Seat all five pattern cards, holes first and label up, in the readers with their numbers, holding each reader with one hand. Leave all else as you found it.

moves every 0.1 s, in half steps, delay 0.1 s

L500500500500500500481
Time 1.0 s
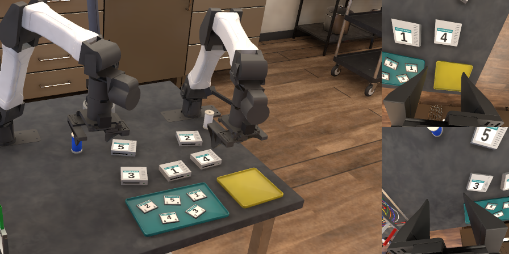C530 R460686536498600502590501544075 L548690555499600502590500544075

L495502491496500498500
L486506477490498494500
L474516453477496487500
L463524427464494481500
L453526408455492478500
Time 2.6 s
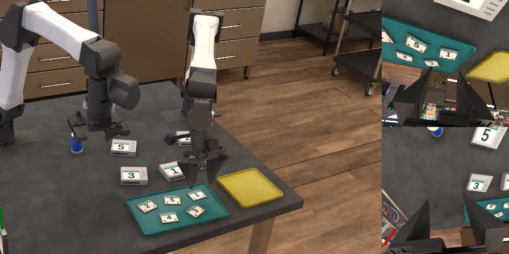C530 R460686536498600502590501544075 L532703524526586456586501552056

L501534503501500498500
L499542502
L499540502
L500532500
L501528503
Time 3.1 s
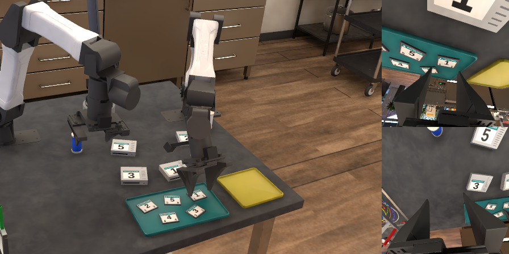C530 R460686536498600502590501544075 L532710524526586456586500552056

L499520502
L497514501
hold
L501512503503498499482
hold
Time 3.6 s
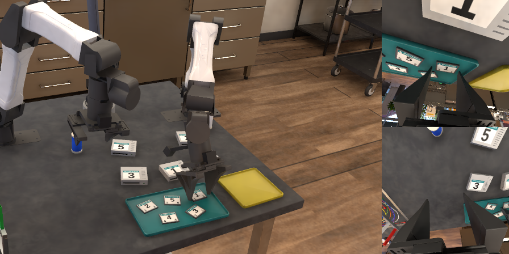C530 R460686536498600502590501544075 L532712524526586456586500551056

hold
L499512502502500501493
hold
hold
R515500500504500491460 L497496503502500501504
R532500500510500480460 L498476506502504501500
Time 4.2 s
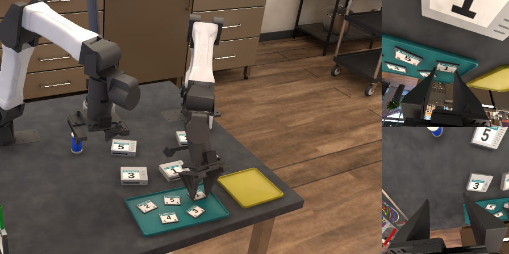C530 R460686536499600502590500544074 L533712524527585456585500552042

R558500500516500466461 L500446511502516501500
R576502498522500455500 L497420514498530499500
R589502499525500448500 L494416519496544500500
R591504500527500444500 L494430526496554500500
R591504500527498444500 L497450533498560499500
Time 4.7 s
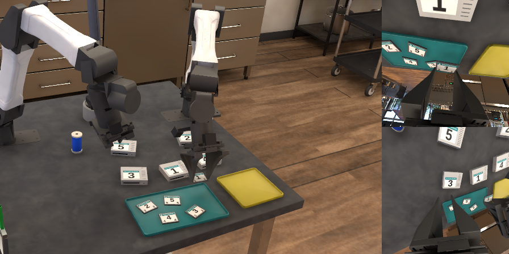C530 R477685536532593518583463541025 L532699528516586452595500531042

R589502499529498445500 L497462540501560498500
R587500498529500445500 L496466542501560498500
R585498498530500443500 L494464541500562500500
R585498498527500444500 L497464540500560500500
R587498498529500445500 L499466540498558499500
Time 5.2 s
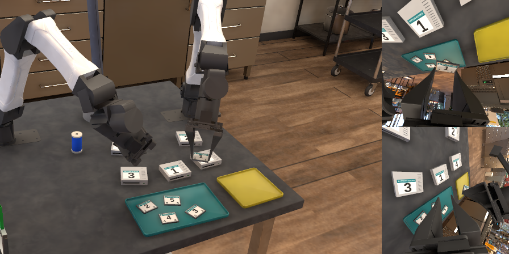C530 R499685536571560537554420527025 L531690537490586450598499480042

R584498495529500445500 L499468534498552499500
R581498498528500447500 L498472527498544499500
R568498504525498454500 L497478518498532499500
R555500507522496461500 L499482513497524501500
R541500506516496472500 L500486506
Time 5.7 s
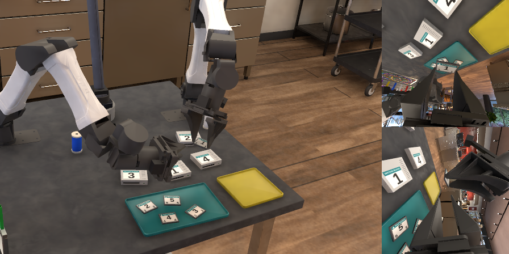C530 R519684535588515545513401507025 L530685544473586457584498445042

R527502507510498480500
R515502506506498490500
hold
hold
hold
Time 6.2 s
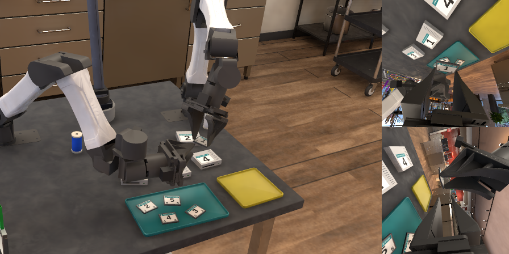C530 R524683536589501546501400500025 L530684545471586457582499443042

R506504511501498498490
R513504520501496498500
R517506526
R517506526503496499500
R516506524503496499500
R516504519
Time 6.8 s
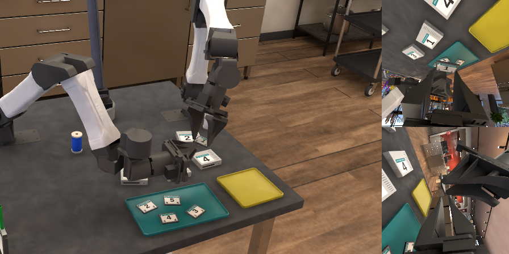C530 R527684540588499548500400499015 L530684545471586457582499443042

R513502516
R512502513
hold
R505504504
hold
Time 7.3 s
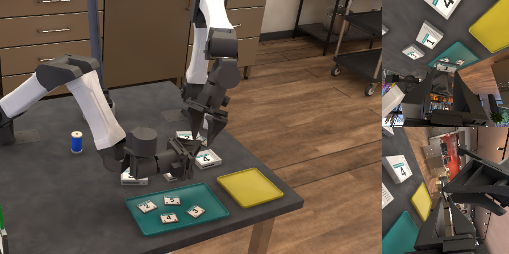C530 R529684544587499549499400499015 L530684545471586457582499443042

R502504501500500500495
hold
hold
hold
R502504501500500500491
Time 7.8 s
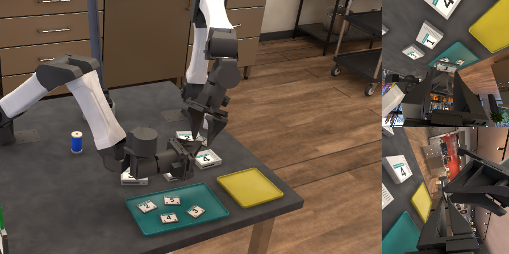C530 R529684544587499549499400499009 L530684545471586457582499443042

hold
hold
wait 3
L501494498498500499533
hold
hold
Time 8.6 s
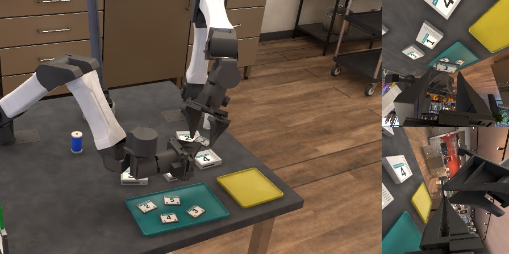C530 R529684544587499549499400499002 L530684545472586457582498442068

hold
L506490507
L515486521
R498504495 L514492534499486502500
R492504484 L501508541500464504500
